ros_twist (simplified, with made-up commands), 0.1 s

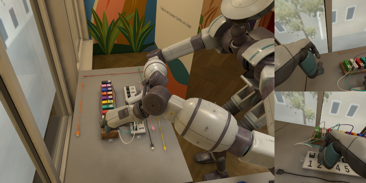R 707 141 57, 12 38 -92, 98 -17 6, 0, tips 22 46 133, 27 67 137, 9 56 79. L 808 350 240, 11 -35 -93, -98 -17 -6, 6, tips 24 -39 133, 26 -77 135, 9 -54 93. Base. Camera 811 942 880, -12 -78 -61, -99 15 0

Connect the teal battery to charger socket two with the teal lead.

right_twist: {linear: {x: 0.002, y: 0.000, z: -0.005}, angular: {x: 0.00, y: 0.00, z: 0.00}}
right_gripper: {position: 0.000}
right_thumb: {thumb_x: 0.000, thumb_y: 0.000, thumb_z: 0.000}
right_index: {index_x: 0.000, index_y: 0.000, index_z: 0.000}
right_middle: {middle_x: 0.000, middle_y: 0.000, middle_z: 0.000}
left_twist: {linear: {x: 0.000, y: 0.000, z: 0.000}, angular: {x: 0.00, y: 0.00, z: 0.00}}
left_gripper: {position: 0.006}
left_thumb: {thumb_x: 0.000, thumb_y: 0.000, thumb_z: 0.000}
left_index: {index_x: 0.000, index_y: 0.000, index_z: 0.000}
left_middle: {middle_x: 0.000, middle_y: 0.000, middle_z: 0.000}
cmd_vel: {linear: {x: 0.000, y: 0.000}, angular: {z: 0.00}}
